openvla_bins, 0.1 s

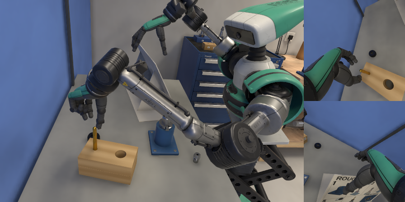R -8 -194 820, -11 86 50, -99 -14 2, 96, tips 15 -12 123, 21 106 124, 4 106 125, -13 107 122, -28 104 102. L -164 51 599, -10 86 49, 70 42 -59, 40, tips 15 -19 125, 24 -74 126, 6 -75 126, -10 -41 66, -21 -39 59. Base. Camera 1392, 11 -86 -50

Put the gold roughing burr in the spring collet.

128 128 128 128 128 128 255 128 128 128 128 128 128 128 128 128 128 128 128 128 128 128 127 139 134 128 128 128 81 128 125 128 128 131 128 128 130 128 128 128 128 128 128 128 128 128 128
